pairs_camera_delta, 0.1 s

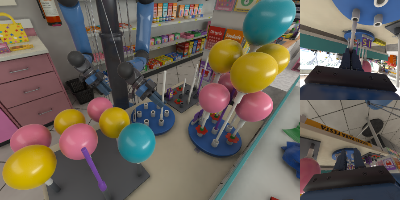R -240 -48 769, 56 70 45, 14 -61 78, 24. L 56 16 619, 74 67 3, 46 -54 70, 8. Base. Camera 1314, 1 -79 -62

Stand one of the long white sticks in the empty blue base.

L: position x=+1 y=+5 z=+3 rotation rx=-0.1 ry=-0.8 rz=+0.2 grip=-8 | base forward=+0 left=+0 turn_left=+0.0
